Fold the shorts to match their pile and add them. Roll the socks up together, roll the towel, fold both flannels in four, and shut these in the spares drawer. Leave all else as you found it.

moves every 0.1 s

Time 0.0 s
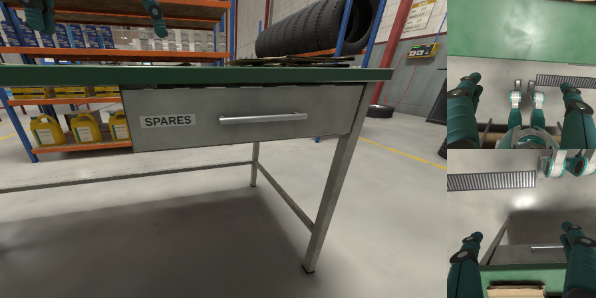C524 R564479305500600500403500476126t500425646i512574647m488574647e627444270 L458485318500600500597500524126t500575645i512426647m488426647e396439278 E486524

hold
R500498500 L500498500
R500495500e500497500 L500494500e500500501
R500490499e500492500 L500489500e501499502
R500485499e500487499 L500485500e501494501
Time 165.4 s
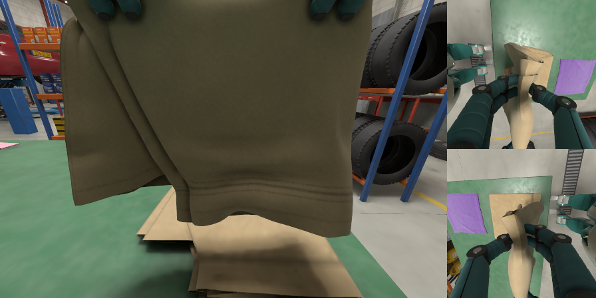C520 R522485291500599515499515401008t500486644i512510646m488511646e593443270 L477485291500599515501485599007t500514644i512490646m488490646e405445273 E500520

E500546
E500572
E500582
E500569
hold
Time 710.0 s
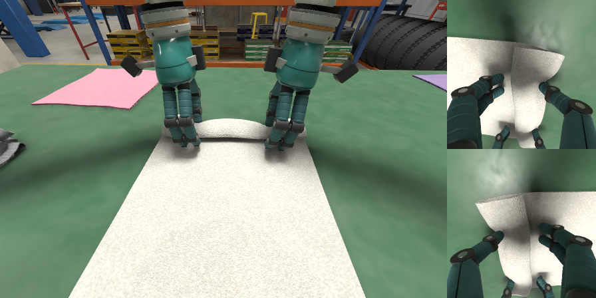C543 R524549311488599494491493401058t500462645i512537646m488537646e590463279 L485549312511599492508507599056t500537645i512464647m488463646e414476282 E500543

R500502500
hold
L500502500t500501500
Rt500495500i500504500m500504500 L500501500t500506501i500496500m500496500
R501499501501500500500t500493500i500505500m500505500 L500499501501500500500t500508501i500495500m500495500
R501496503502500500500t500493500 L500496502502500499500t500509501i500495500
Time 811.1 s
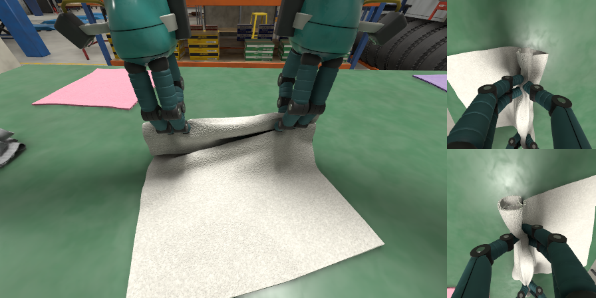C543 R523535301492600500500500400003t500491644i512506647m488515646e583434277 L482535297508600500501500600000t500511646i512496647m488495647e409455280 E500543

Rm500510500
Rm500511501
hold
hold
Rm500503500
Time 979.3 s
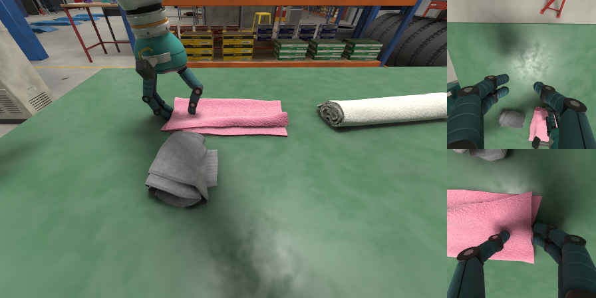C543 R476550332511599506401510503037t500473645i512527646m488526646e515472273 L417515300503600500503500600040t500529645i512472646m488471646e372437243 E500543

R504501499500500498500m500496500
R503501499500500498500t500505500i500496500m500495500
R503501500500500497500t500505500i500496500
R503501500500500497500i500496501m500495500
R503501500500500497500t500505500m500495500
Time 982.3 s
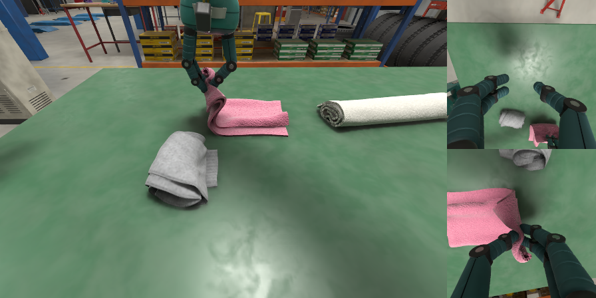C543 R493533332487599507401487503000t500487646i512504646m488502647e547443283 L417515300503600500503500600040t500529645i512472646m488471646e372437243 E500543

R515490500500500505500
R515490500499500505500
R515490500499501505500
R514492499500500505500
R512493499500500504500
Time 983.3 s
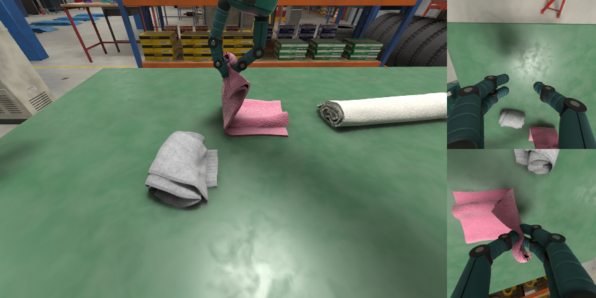C543 R503527331476597507403475503000t500487645i512504646m488502647e565437282 L417515300503600500503500600040t500529645i512472646m488471646e372437243 E500543

hold
R508503500500500503500
R515505500500500506500
R520507500500500508500
R520508500500500509500t500523488
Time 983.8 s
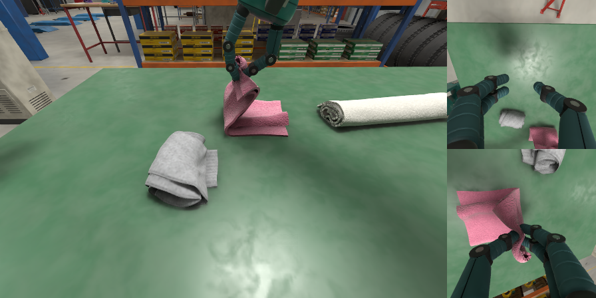C543 R509529331467594507406466503000t500487645i512504646m488502647e573439281 L417515300503600500503500600040t500529645i512472646m488471646e372437243 E500543

R520511499500500509500
R520512499500500510500
R520513500500500510500
R518514499500500509500
R516515499500500508500
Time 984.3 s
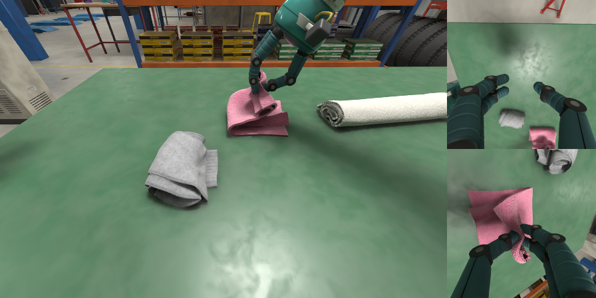C543 R519536331451587508413451503000t500488645i512504647m488502647e590449278 L417515300503600500503500600040t500529645i512472646m488471646e372437243 E500543

R515516500500500508500
R513516500500500508500
R510515500500500506500
R506508500500500503500
hold
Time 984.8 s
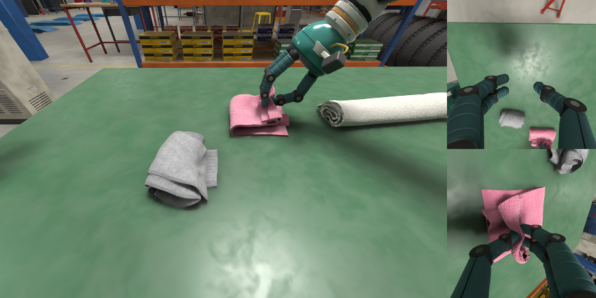C543 R524542331442581508418442503000t500488645i512504647m488502647e598459275 L417515300503600500503500600040t500529645i512472646m488471646e372437243 E500543

hold
hold
R500503500500500496500i500483491
R501504500500500491500t500513493i500492495m500492495
R501502500500500488500t500497498i500510499m500511499
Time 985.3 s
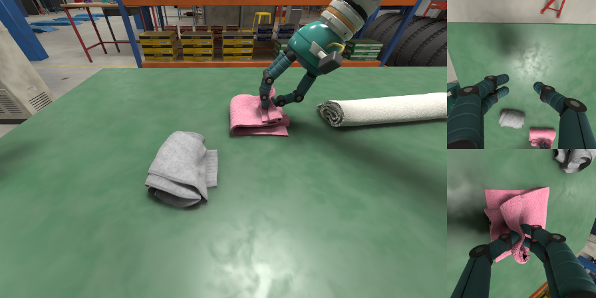C543 R525543330450586508414450503000t500488645i512505646m488503647e596457276 L417515300503600500503500600040t500529645i512472646m488471646e372437243 E500543

R501501500500500488500t500485500i500521500m500519500
R501501500500500486500t500482501i500523500m500520500
R503501500499500485500t500484502i500519501m500521501
R505500500499500485500t500493501i500509500m500512500
R508500500500500485500i500502500m500506500
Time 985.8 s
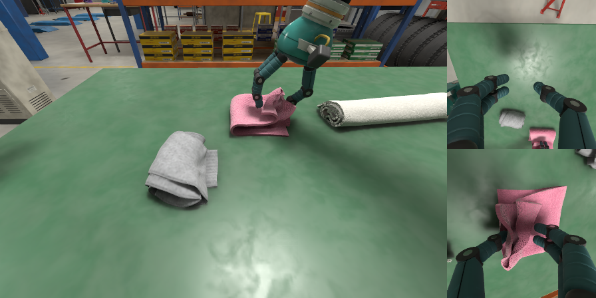C543 R527544330474596507403474503041t500470646i512529646m488528647e583447280 L417515300503600500503500600040t500529645i512472646m488471646e372437243 E500543

R510500500500500488500
R512501500500500491500t500501500
R514502500500500491500
R513502500500500491500
R512503500500500492500
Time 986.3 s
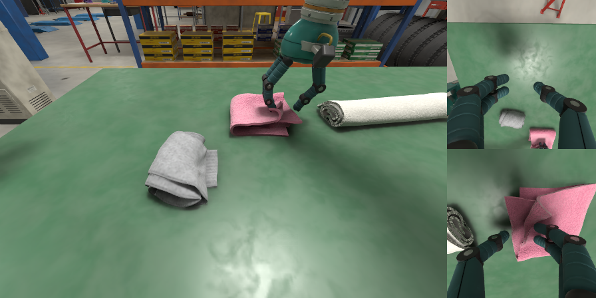C543 R534545330492599506400492503040t500471646i512528646m488528646e577442281 L417515300503600500503500600040t500529645i512472646m488471646e372437243 E500543

R511502500500500492500
R509501500500500491500
R508499499500500492500
R505491500500500494500
R502483500499500495500
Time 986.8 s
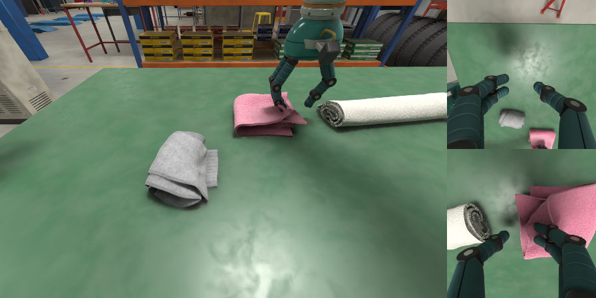C543 R539543330506600506400506503040t500471646i512528646m488528646e572439281 L417515300503600500503500600040t500529645i512472646m488471646e372437243 E500543

R497477500
R492473500500500501500
R486474500500500503500
R482479500500500504500
R487488501500500503500
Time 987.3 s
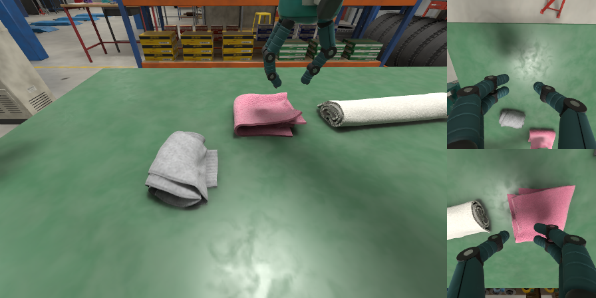C543 R532530330503600506400502503040t500471646i512528646m488528646e571432279 L417515300503600500503500600040t500529645i512472646m488471646e372437243 E500543

hold
hold
hold
R499499499500496500500t500499500i500501500m500501500 L505500503t500501500
R499497499500492500500 L510500505
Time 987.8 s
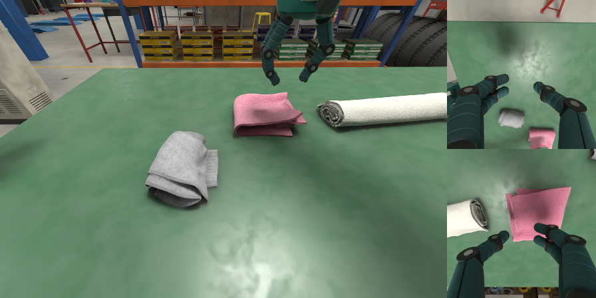C543 R532530330502600506400502499041t500471646i512528646m488528646e571432279 L419515301503600500503500600040t500529645i512472646m488471646e373437244 E500543

R499497500500489500500 L513500506
R499497500500488500500 L515500507501500500500
R498497499500488499500 L515500508
R498496499500488499500 L516500508
R498496499500487500500 L516501508
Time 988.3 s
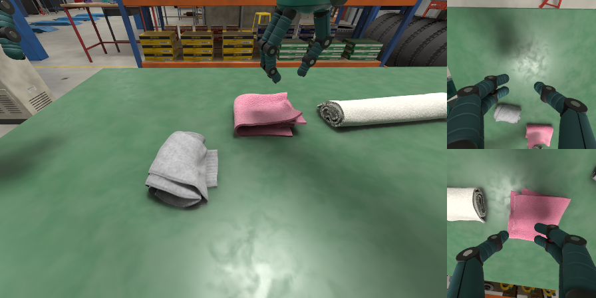C543 R531527330501600507403503476042t500470646i512529646m488529646e573431279 L427515305503600501503499600041t500530645i512472646m488471646e377437251 E500543

R499496499500486500500 L517501508501499500500
R498496499500485499500 L518501508
R498495499500485499500 L518500509e514497515
R498496499499485500500 L519500510
R498496500499485500500 L519500510
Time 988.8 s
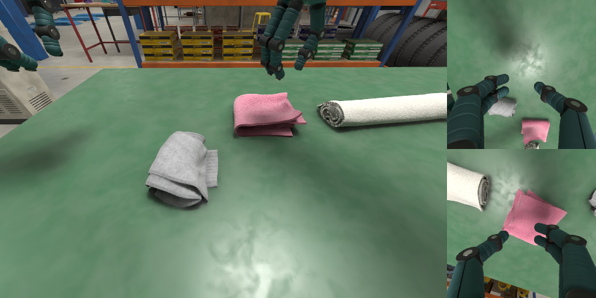C543 R530525329500600506414503449042t500470646i512529646m488529646e575432278 L438515310503600501502499600041t500530645i512472646m488471646e384436258 E500543

R498496500500485500500 L519502509501500500500
R498494500501484499500 L519501509
R498494499500484499500 L520500510
R498495499500484500500 L520500510
R498496499500484500500 L520501510501500500500
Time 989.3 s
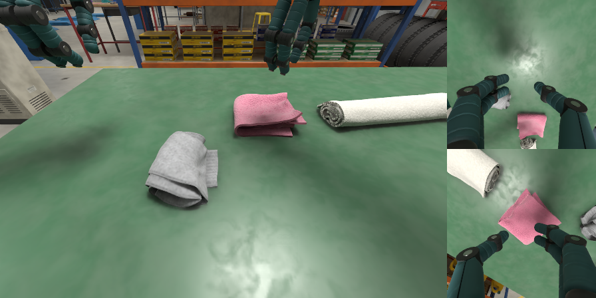C543 R529522329499600507433504426042t500470646i512529646m488529646e576432278 L448515316503600502502498600041t500530645i512472646m488471646e392437266 E500543

R497496499500484499500 L520501509
R498495499500484499500 L519501509501499500500
R498495499500485500500 L519501509
R498496499499485500500 L519500510
R498496499499485499500 L518500509
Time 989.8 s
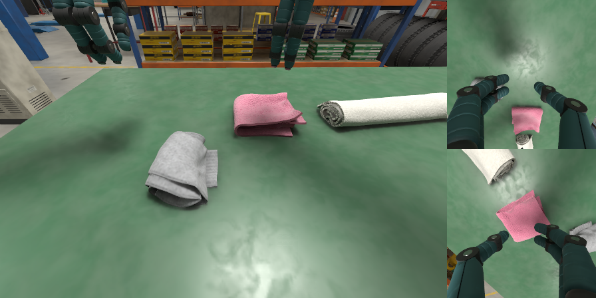C543 R528520328498600506459504409042t500470646i512529646m488529646e578432278 L459516321503600503501497600041t500530645i512472646m488471646e401438273 E500543

R498496500500485500500 L518501509
R498495500500486500500 L518500509501500500500
R498496499500487499500 L517500508e515499507
R498496499500487500500 L516500508e515498506
R498496499500487500500 L515501507501500499500
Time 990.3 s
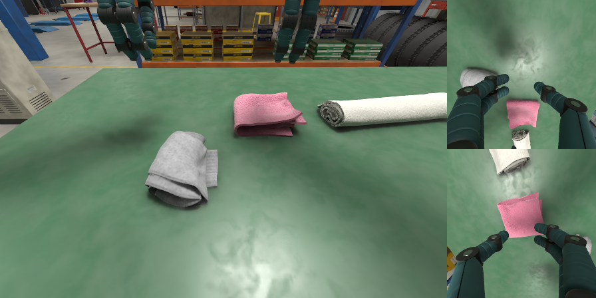C543 R527517328497600505484505401042t500470646i512529646m488529646e579433278 L469516325503600504501496600041t500530645i512472646m488471646e410439278 E500543

R498496500500489500500 L514500507
R498497500500490500500 L513501507
R499498499500491499500 L512501506
R500499500500494499500 L507500503
hold
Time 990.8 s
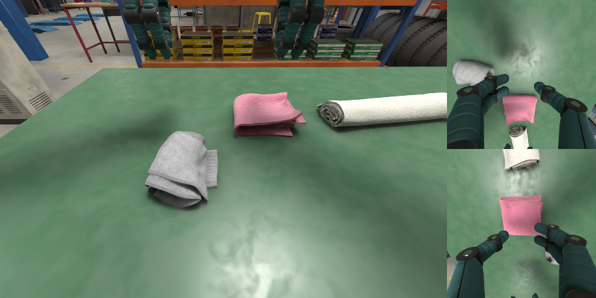C543 R526516328497600505500505400042t500470646i512529646m488529646e579433278 L474516328503600505501495600041t500530645i512472646m488471646e416440280 E500543

hold
hold
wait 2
B500498500
B500496500
B500495500
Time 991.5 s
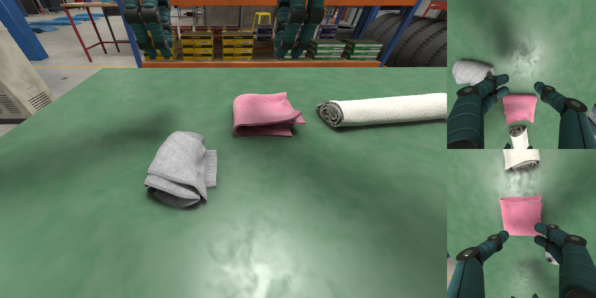C543 R526516328497600505500505400042t500470646i512529646m488529646e579433278 L474516328503600505501495600041t500530645i512472646m488471646e416440280 E500543

B500494500
B500493500
B499492500
B499490500
B500489500
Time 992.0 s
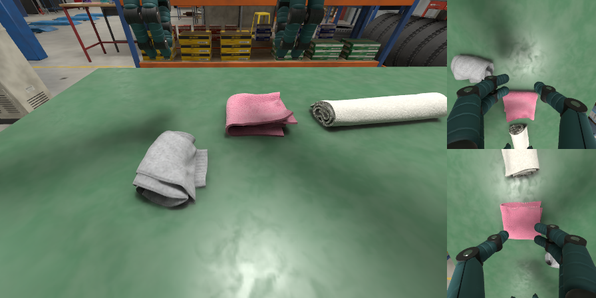C543 R526516328497600505500505400042t500470646i512529646m488529646e579433278 L474516328503600505501495600041t500530645i512472646m488471646e416440280 E500543

B500488500
B499486500
B499485500
B500484500
B500482501
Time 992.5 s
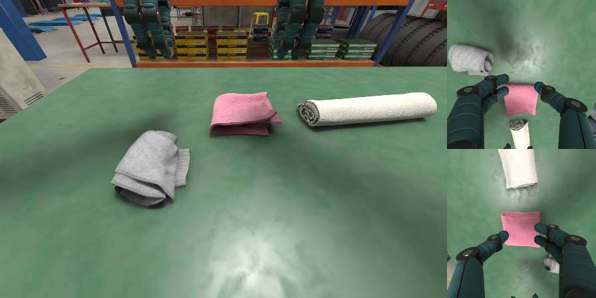C543 R526516328497600505500505400042t500470646i512529646m488529646e579433278 L474516328503600505501495600041t500530645i512472646m488471646e416440280 E500543

B499481501
B499480500
B499479500
B499478500
R500500500 B499477500
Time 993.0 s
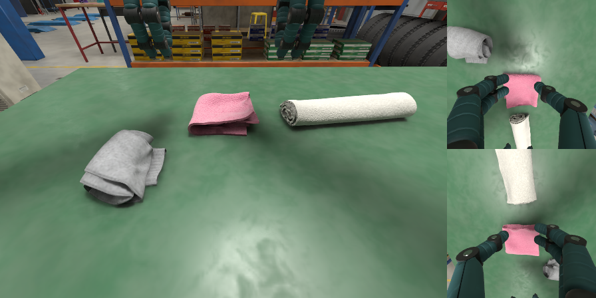C543 R526516328497600505500505400042t500470646i512529646m488529646e579433278 L474516328503600505501495600041t500530645i512472646m488471646e416440280 E500543

B499476500
B499475500
B499473500
B499472500
B499472501
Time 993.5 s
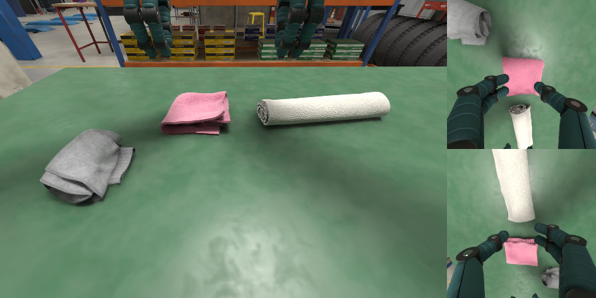C543 R526516328497600505500505400042t500470646i512529646m488529646e579433278 L474516328503600505501495600041t500530645i512472646m488471646e416440280 E500543

B499471501
B499469500
B499469500
B499468500
B499467500
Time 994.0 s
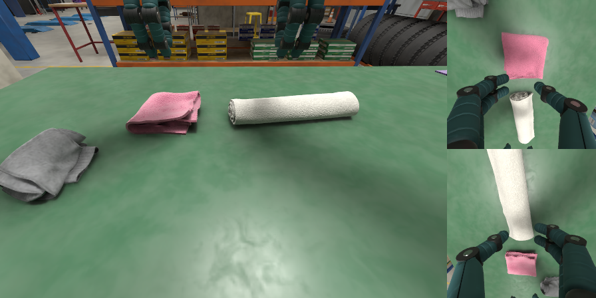C543 R526516328497600505500505400042t500470646i512529646m488529646e579433278 L474516328503600505501495600041t500530645i512472646m488471646e416440280 E500543

B499467500
B499466500
B498465501
B498464501
B499463500
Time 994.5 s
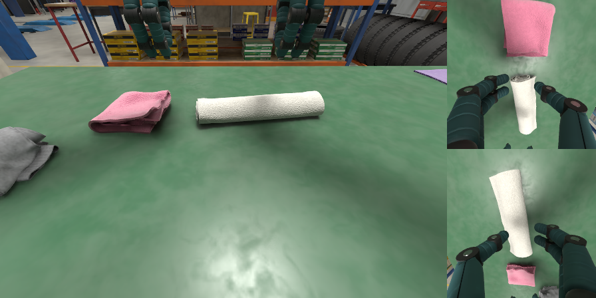C543 R526516328497600505500505400042t500470646i512529646m488529646e579433278 L474516328503600505501495600041t500530645i512472646m488471646e416440280 E500543

B499463500
B499463500
B499462500
B498461500
B498461501
